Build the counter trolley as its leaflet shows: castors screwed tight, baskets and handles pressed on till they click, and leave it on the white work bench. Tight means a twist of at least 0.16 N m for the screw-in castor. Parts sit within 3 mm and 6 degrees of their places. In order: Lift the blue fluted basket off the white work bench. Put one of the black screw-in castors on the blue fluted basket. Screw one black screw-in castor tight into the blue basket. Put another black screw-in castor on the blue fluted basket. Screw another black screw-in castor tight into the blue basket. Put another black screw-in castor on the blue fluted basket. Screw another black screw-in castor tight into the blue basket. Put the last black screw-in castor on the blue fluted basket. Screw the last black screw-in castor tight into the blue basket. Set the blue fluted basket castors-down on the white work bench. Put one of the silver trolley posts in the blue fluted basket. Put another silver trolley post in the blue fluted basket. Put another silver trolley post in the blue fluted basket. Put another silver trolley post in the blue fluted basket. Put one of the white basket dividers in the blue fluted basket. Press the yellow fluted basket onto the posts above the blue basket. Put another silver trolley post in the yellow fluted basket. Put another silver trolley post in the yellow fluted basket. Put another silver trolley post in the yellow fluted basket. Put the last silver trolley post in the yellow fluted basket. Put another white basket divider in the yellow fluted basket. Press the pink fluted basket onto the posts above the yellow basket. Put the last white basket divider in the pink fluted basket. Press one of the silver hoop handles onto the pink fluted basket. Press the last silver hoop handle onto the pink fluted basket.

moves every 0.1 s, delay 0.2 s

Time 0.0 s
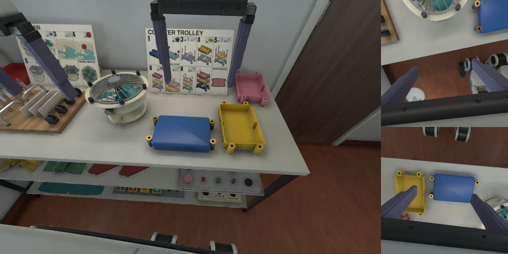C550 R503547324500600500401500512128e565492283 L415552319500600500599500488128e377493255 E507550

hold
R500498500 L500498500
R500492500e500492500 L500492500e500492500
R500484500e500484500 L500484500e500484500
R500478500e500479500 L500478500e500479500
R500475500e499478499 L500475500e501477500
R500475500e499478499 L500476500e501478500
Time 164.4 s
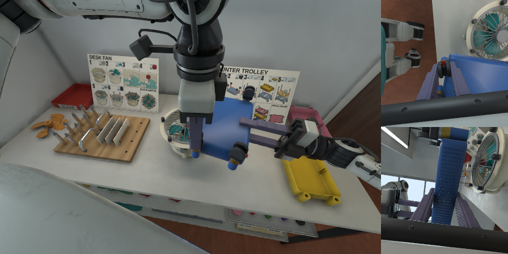C548 R534581324405498531498600501044e619563233 L502571304501600500516500599027e428506321 E523548

R493499508500494500500 L501501500500556501500
R493499508500495500500 L501501500500556501500e504510504
R493499507500495500500 L501500500500556501500
R493499507500495500500 L501500499500556500500
R493499507500495500500 L501501500500557500500e504509503
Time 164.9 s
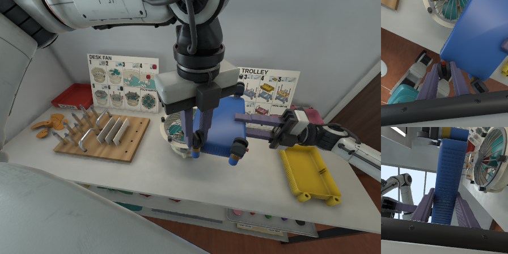C548 R530580328402499518499600501044e613562244 L502571304501600500594499533027e430513323 E523548

R493500507500495500500 L500501500500557501500
R493499507500494500500 L500500499500556501500
R492499507500494500500 L500500499500556501500
R493499507500494500500 L500500500500556500500
R493500506500494500500 L500501499500556500500e503509502
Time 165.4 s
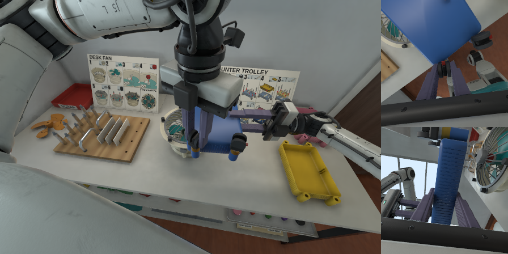C548 R527580332400499505499600500044e604562255 L503571304501600500574499432027e431519325 E523548

R493499505501495500500 L500501499501552501500
R495499503501497501500 L500500500501532501500
L500500500500511501500
hold
R500499500500501500500
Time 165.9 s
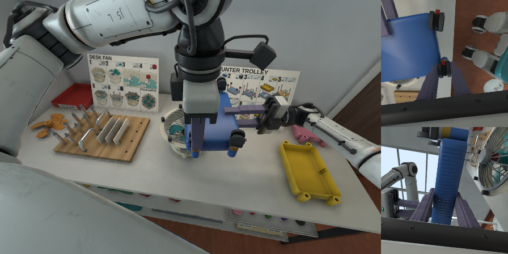C548 R524580334400499495499600500044e593561265 L503571304501600500501500400027e433524326 E523548

hold
R499499500
hold
hold
L500500500500500500525
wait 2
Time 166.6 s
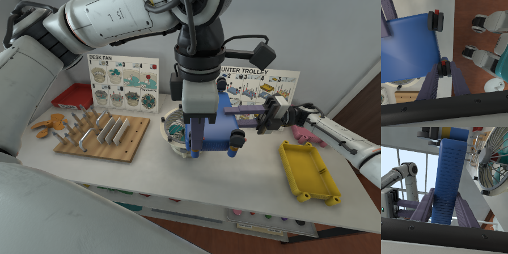C548 R524580334400499495499600500044e593561265 L502571304501600500500500400027e433524326 E523548

hold
R501499500 L500500499500496501500
R503499498500503501500 L500500500500476500500
R506499496500506502500 L500500500500455500500e496490498
R508498494500507502500 L500499499499446500500
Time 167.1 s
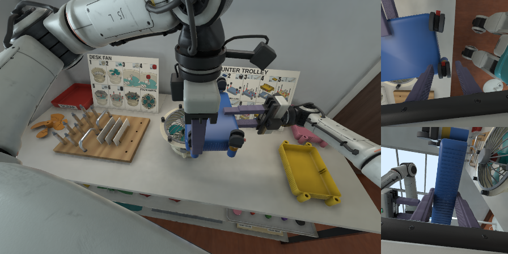C548 R524581334400500496500600501044e594561264 L503571304500600500507500400052e433524326 E523548

R508498493500506501500 L500499500499444500500
R507498493500506501500 L499500500500444500500
R506499493500506501500 L499500500500444500500e496489497
R507499493500506501500 L500500500500444500500
R507499493500507501500 L500500500500444500500e497487496
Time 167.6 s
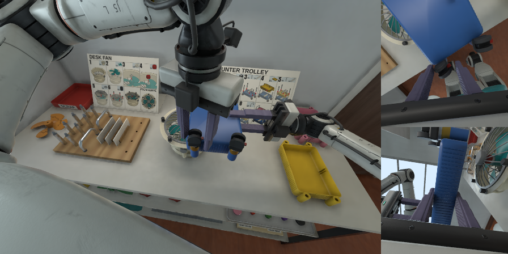C548 R528580331400499510499600500044e606562254 L502571304500600500589500455052e432519325 E523548

R506499493500507502500 L500500500500444500500
R506498493500506502500 L499499500500444499500
R506498493500506501500 L499499499500444499500
R505499493501506501500e512496482 L499500499499444500500e497487495
R505499492501506501500e510497483 L501500499499444500500
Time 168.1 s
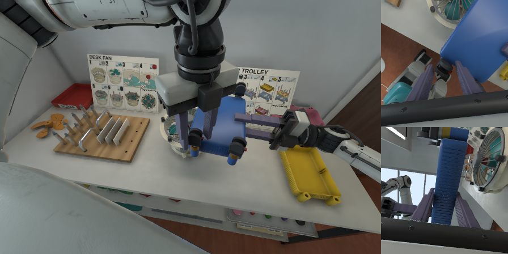C548 R531580328403499523499600500044e614563242 L502571304501600500582499557052e430512323 E523548

R505499492500506501500e509500481 L501500500500444500500
R505499492500506501500e508502481 L500500499500444500500
R505498492501506501500e507502481 L499500499500444500500
R504498492501506501500e507500481 L499499500500444500500
R504499491500506501500e506501481 L500499500500444500500
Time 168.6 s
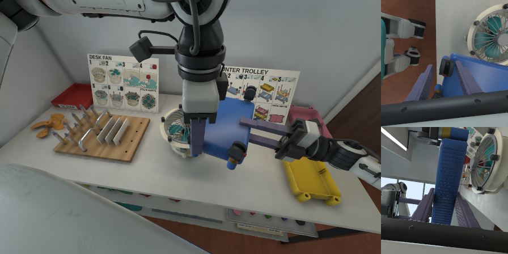C548 R534580323407499536499600500044e620562231 L502571304500600499488501599052e429505320 E523548

R504499491500506501500e505502480 L501500499500444500500
R504499492501506501500e504502481 L501500499500444500500
R503499491501506501500e504502482 L500500500500444500500
R503498491500506501500e504501481 L500500500500444500500
R503499492500506501500e502504481 L500499500500444500500
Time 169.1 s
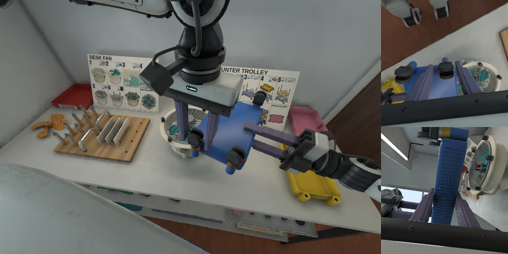C548 R536581319412499548499600500044e624562221 L502572304501600499407501537052e428498317 E523548

R503499492501506501500 L500499499500444500500
R502499491501506502500 L500500500500444500500
R502498492501505502500 L500500500500448500500
R501499495501503501500 L500500500500468500500
hold
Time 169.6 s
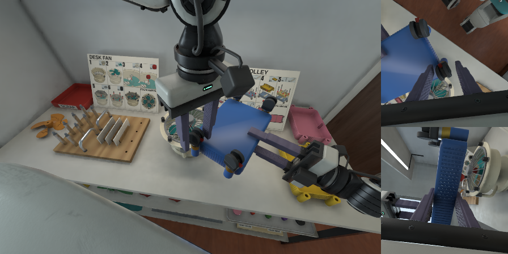C548 R538581314419499559499600500044e625563210 L502571304501600500423501436052e428490312 E523548

R500498500501500500500 L500500500500499500500
hold
L500500500500500500464
hold
hold
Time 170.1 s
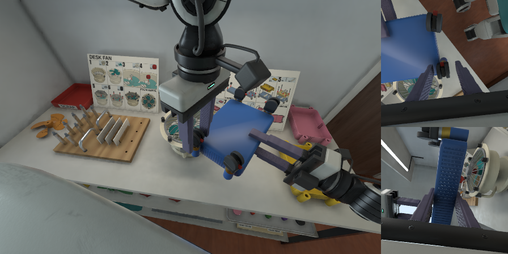C548 R538580314420499560499600501044e625563208 L503571304501600500436500423052e429488310 E523548

hold
hold
hold
R501499501 L499500499500504501500
R500499504501498501500 L499500499500524501500
R499499508501495501500 L499500499500545500500e499511508
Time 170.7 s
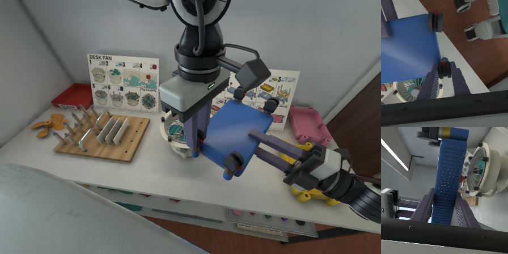C548 R538580313420499560499600501044e625563208 L503571304501600500436501423027e429488310 E523548

R498499509500494501500 L499500500500555500500
R497499509500494500500 L499500500500556501500
R497499508500494500500 L499500500500556501500
R496499508500494500500 L499500500500556500500e500514508
R496499508500494500500 L499501500500556501500
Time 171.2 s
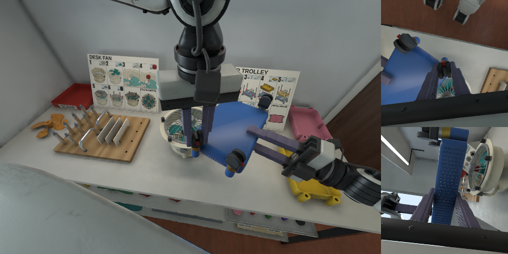C548 R537580317414498552499600501044e625563216 L503571303501600500400501491027e428494314 E523548

R495499508500494500500 L500500500500556501500
R495499508500494500500 L500500500500556500500
R495499508500494500500 L501500501500556500500e502511506
R494499508501495500500 L501500500501556500500
R494499507501495500500 L501500500501556500500
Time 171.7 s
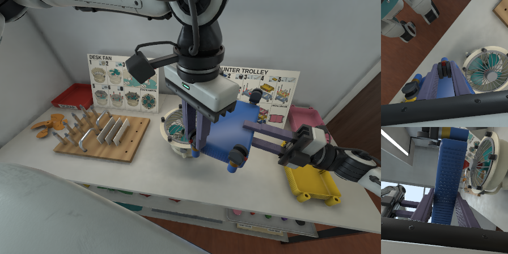C548 R535580321408498539498600500044e622563226 L502571304501600499444501583027e428503319 E523548

R494500508500494500500 L501500500500556500500
R493499508500494500500 L501500500500556500500e502511504
R493499508500495500500 L501500500500556500500
R494499508500495500500 L501500500500556500500
R494499508500495500500 L501500500500557500500e503510504
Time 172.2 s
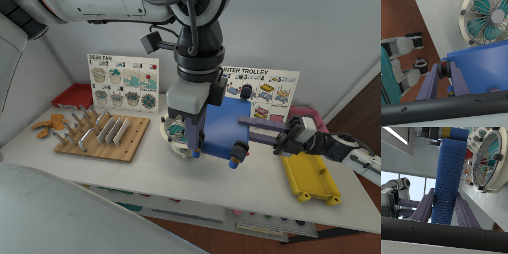C548 R533580325404498526498600501044e617563237 L502571304501600500546500589027e429509322 E523548

R493500508500495500500 L501501499500557500500
R493499508500495500500 L501500499500556500500
R494499508500495500500 L500500499500556500500
R494500508500495500500 L500500499500556500500e502510503
R494500508500495500500 L500500499500556501500
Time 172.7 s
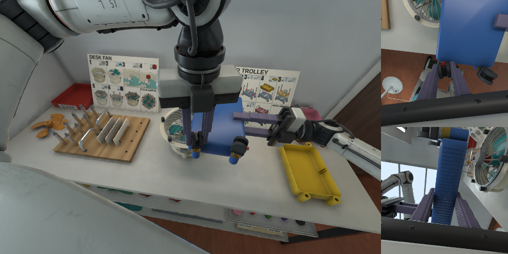C548 R529580329401498513499600501044e610562249 L502572304501600500600499501027e430516324 E523548

R494500507500495500500 L500500499500556501500
R494500507500495500500 L499500499500556500500e502509502
R493500507500495500500 L499500499500556500500
R494499506501495500500 L499500499501552500500
R497499503501497500500 L499499499501533500500
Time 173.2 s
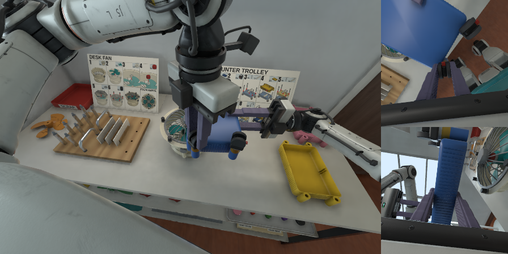C548 R526581333400499501499600500044e599562260 L503572304501600500549499413027e432522326 E523548

R499499501
hold
L500500499500500501500
hold
hold
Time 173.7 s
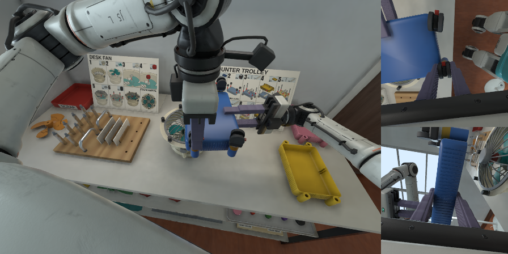C548 R524580334400499495499600500044e593561265 L503572304501600500500500400027e433525326 E523548

L499499500500500500525
hold
hold
R501499499500500501500
L500500499500496501500
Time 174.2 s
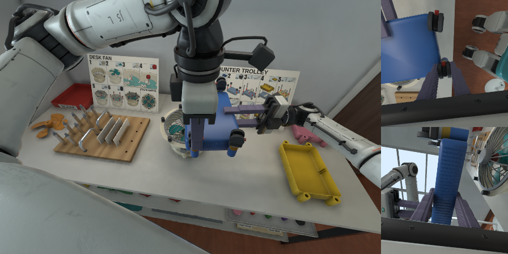C548 R524581334400499495499600500044e593561265 L503572304501600500500500400035e433524326 E523548

R502499498500503502500 L500500500500476501500e499493499
R505499495500506502500 L500500500500455500500
R508498493499507501500 L500499500500446499500
R508497493500506501500 L500500500499444500500e496488497
R507498494500506501500 L500500500499443500500
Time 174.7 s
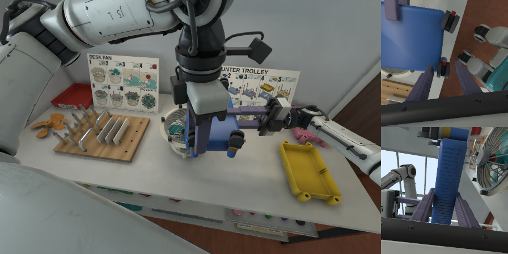C548 R525581333400499501499600500044e598562261 L503572304500600500535500406052e433522326 E523548

R506499494500506501500 L500500500500444500500
R506499493500506501500e517498481 L500500500500444500500
R506498492501506502500 L499500500500444500500
R506498493501506502500 L499499500500444499500e495488496
R506499493500506501500 L499500499500444499500
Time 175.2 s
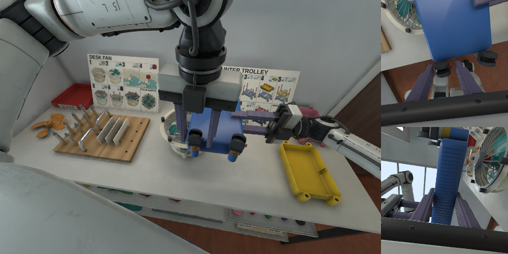C548 R529581330401500514500600500044e610561249 L502572304500600500599500486052e431516324 E523548

R506499493500506501500 L500500499500444500500
R506499492500506501500 L500500499499444500500e498488495
R505498492500506501500 L500500499499444500500
R505498492500506501500 L500499500500444500500
R505499492501506501500 L500499500500444500500
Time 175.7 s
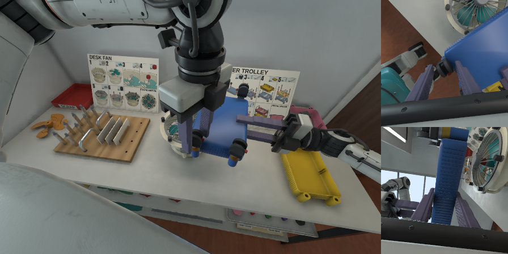C548 R532581326404499527499600500044e617562238 L502572304500600500559500581052e429510322 E523548

R505499492501507501500 L500500500500444500500e497486494
R504499492500506501500 L500500499500444500500
R504498491500506501500 L500500499500444500500
R504499492501506501500 L500500500500444500500
R504499492501506501500 L500500499500444500500e499484492
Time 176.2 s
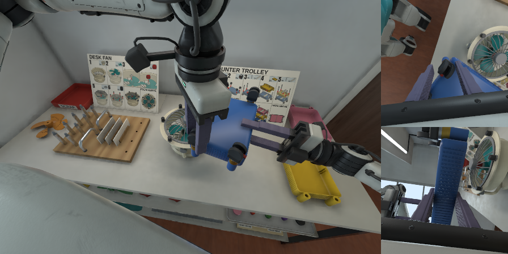C548 R535580322408499539499600500044e622562227 L502572304500600499457501590052e429503319 E523548

R503499491501506501500 L500500499500444500500
R503498491501506501500 L500499500500444500500
R503499491500506502500 L500500500500444500500
R503499492500506501500 L501500500500444500500e502483489
R502499491501506501500 L500500499500445500500
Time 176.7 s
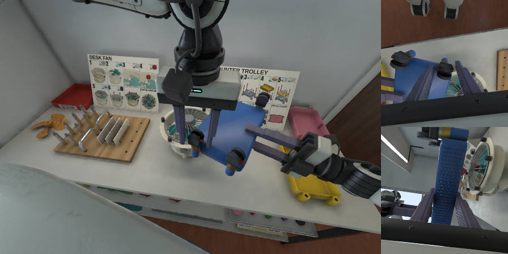C548 R537581318414499551499600501044e625562217 L502572304501600499400501505052e428496315 E523548

R502498491501506501500 L500499500500448500500
L500500500500468501500
L500500500500489501500
R500499500501500501500
hold
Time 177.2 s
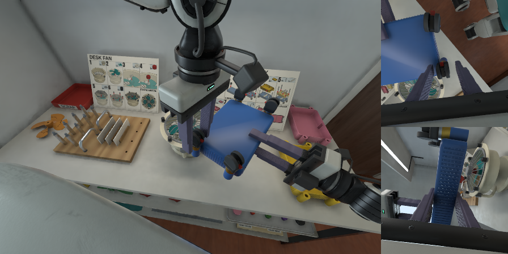C548 R539581314420499560499600500044e625563208 L503572304501600500435500424052e429488311 E523548

hold
L500500500500501500464
hold
hold
hold
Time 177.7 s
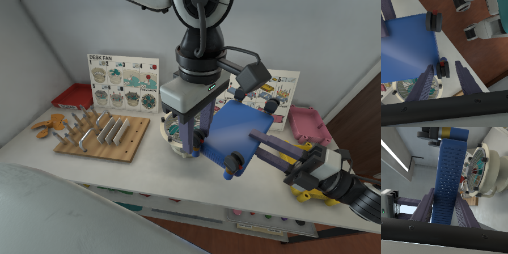C548 R539581313420499560499600500044e625563208 L503572304500600500436500423052e429488310 E523548

hold
hold
hold
hold
R501499502 L499500499500504500500
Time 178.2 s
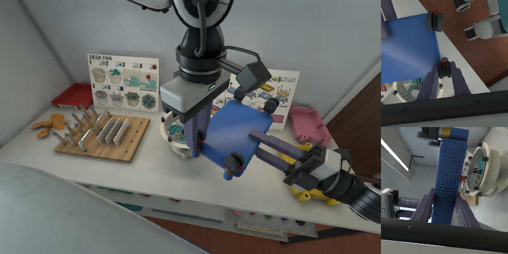C548 R538581313420499560499600501044e625563208 L503572304501600500436500423027e429488310 E523548

R500499505501498501500 L499500499500524500500
R499499508501496501500 L499500499500545500500
R498499509500495501500 L499500500500554500500
R498499509500494500500 L499500500499556500500e499515509
R497499509501494500500 L499500500499556500500
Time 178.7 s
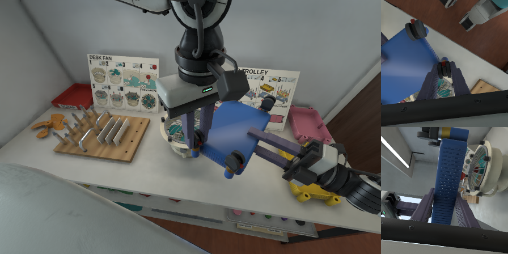C548 R538581315417498555499600501044e625563211 L503572304501600500408501460027e429491313 E523548

R497499508501495500500 L499500499500556501500
R496499508501495500500 L500500499500557501500
R496499508500494500500 L500500500500557501500e501513507
R495499509500494499500 L500500500500556500500
R495499508500495499500 L500500500500556501500
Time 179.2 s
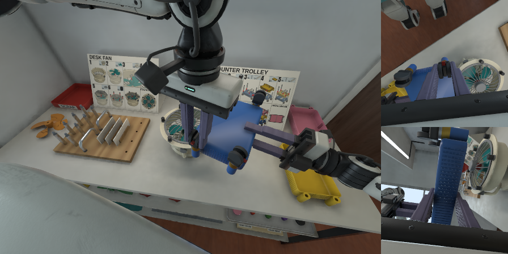C548 R536580320410498544498600501044e623563222 L502572304501600500422501562027e428500318 E523548

R495499508500495500500 L500500500500557501500e504511506
R494500509500495500500 L501501500500556501500
R494500509500494500500 L501501500500556500500
R494499508500494500500 L500500500500557500500
R494499508500495500500 L500500500500557500500e502510504
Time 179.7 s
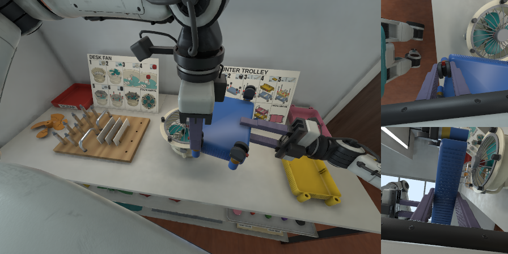C548 R534580324405498531498600501044e620562233 L502572304501600500517500599027e428507321 E523548

R494499508500495500500 L501500500500556500500
R494499508500495500500 L501500499501556500500
R493500508500495500500 L501500499501556500500
R493500508500495500500 L500500500500557500500e503510503
R494500508500495500500 L500500500500557500500
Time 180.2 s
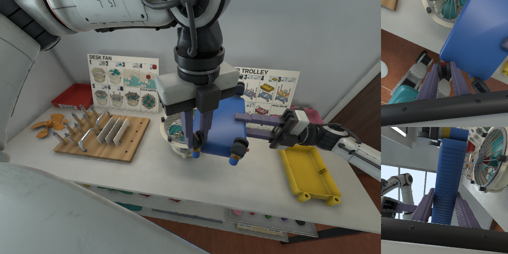C548 R531580328402498518499600501044e613562244 L502572304501600500595499531027e430514324 E523548

R494500507500495500500 L500500499500556500500
R494499507500495500500 L501499499501556500500e505507502
R494499507500495500500 L500499499501556500500
R493500507500495500500 L500500499500555500500
R494500506500496500500 L499500500500547500500
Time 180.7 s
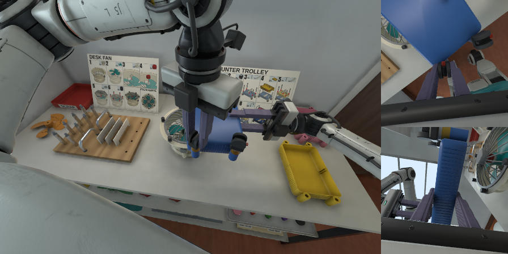C548 R527580332400499505499600501044e604562255 L503572304501600500572499431027e432519325 E523548

R496499504500497500500 L500500499500536500500
R497499502501498500500 L500499499500526500500e502501500
R498499502501498500500 L500499499500519500500
R498500501 L500500499500513500500
R499500501500499500500 L500500499500509500500
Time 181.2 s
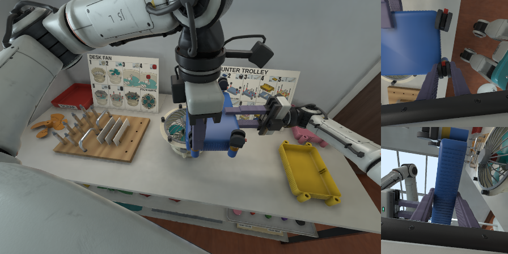C548 R524580334400499497499600500044e596561263 L503572304501600500510500400027e433524326 E523548

L500499499500506500500
R499499501 L500499499500504500500
hold
hold
L500499499500500500500
L500499499500498500500
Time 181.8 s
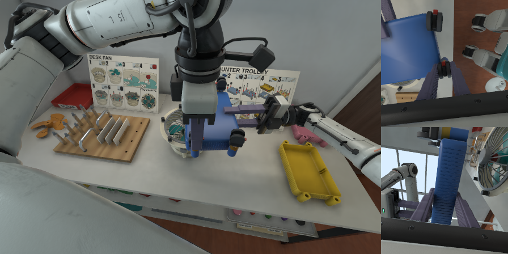C548 R524580334400499496499600500044e593561265 L503572304501600500498500400027e433524326 E523548

L500499499500498500500
hold
hold
L500500500500499500525
hold
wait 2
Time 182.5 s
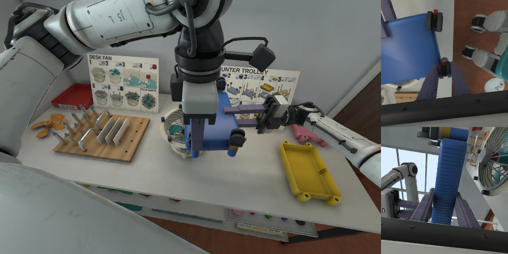C548 R524580334400499495499600500044e593561265 L503572304501600500500500400027e433524326 E523548

hold
R500498499500499502500
L500497500
L500491500
L501481499
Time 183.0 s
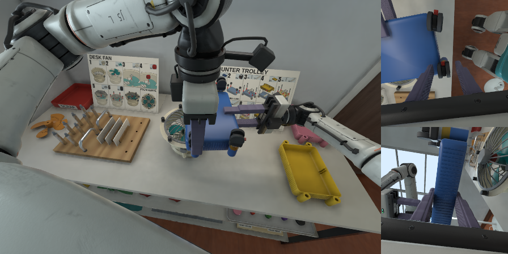C548 R524580334400500495500600500044e593560265 L503572304501600500500500400052e433524326 E523548

L501470498e501475495
L506466491500499498500e504467492
L516470480500499496500e513472493
R500498498497500501500 L524482470501499496500
R502497496493500501500 L528496464501498495500
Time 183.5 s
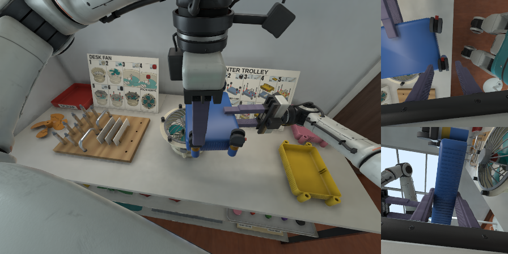C548 R524580334400499495499600500044e593561265 L504560302502600500501500400052e434514324 E523548

R505495491487500500500 L529505462500498495500
R507492487478500500500 L529509463500499495500
R509490484472499500500 L528511464500499495500
R509489484470499500500e520487488 L525511466499499495500e527494493
R508490484469499500500 L520508473499499496500
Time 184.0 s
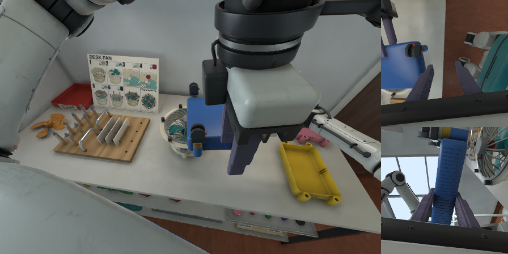C548 R526579331400499496500598478044e599559261 L519558283510599501504501400052e450508322 E523548

R508490485468499499500 L513505483500499497500
R508491486468499499500 L507503491
R507491486468500500500 L503501496
R507491485468500500500
R507491486468499500500
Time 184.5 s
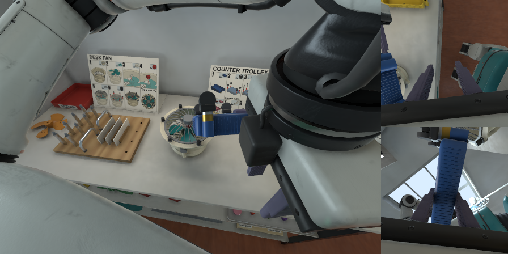C548 R530574323400500495503567426044e609552255 L528562271516599502506501400052e461505319 E523548

R507491487469499500500
R507492487469499500500
R508493486468500499500e510484489
R507493486468500499500
R507494486469499500500
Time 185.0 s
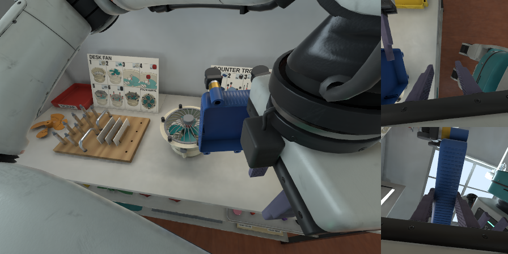C548 R534570315400499496504510401044e615546248 L528562271516599501505500400052e461505319 E523548

R508495485469499500500
R508498485468500500500
R508500485468500500500
R507503485468499500500
R507507487468499500500e503491495
